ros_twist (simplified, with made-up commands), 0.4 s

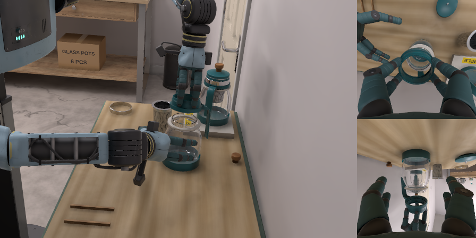R 539 -68 973, 10 90 -42, -99 10 0, 112, tips 19 -66 131, 19 66 131, -19 66 131, -19 -66 131. L 551 39 1056, 0 -16 -99, -33 93 -15, 52, tips 19 34 130, 19 -35 131, -19 -35 131, -19 35 131. Base. Camera 791 -871 1474, -24 86 -46, 95 31 7

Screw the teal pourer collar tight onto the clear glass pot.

right_twist: {linear: {x: 0.000, y: -0.002, z: -0.001}, angular: {x: 0.00, y: 0.00, z: 0.00}}
right_gripper: {position: 0.112}
right_thumb: {thumb_x: 0.000, thumb_y: 0.000, thumb_z: 0.000}
right_index: {index_x: 0.000, index_y: 0.000, index_z: 0.000}
right_middle: {middle_x: 0.000, middle_y: 0.000, middle_z: 0.000}
right_ring: {ring_x: 0.000, ring_y: 0.000, ring_z: 0.000}
left_twist: {linear: {x: 0.000, y: -0.001, z: -0.016}, angular: {x: 0.16, y: 0.01, z: 0.11}}
left_gripper: {position: 0.037}
left_thumb: {thumb_x: 0.000, thumb_y: 0.000, thumb_z: 0.000}
left_index: {index_x: 0.000, index_y: 0.000, index_z: 0.000}
left_middle: {middle_x: 0.000, middle_y: 0.000, middle_z: 0.000}
left_ring: {ring_x: 0.000, ring_y: 0.000, ring_z: 0.000}
cmd_vel: {linear: {x: 0.000, y: 0.000}, angular: {z: 0.000}}
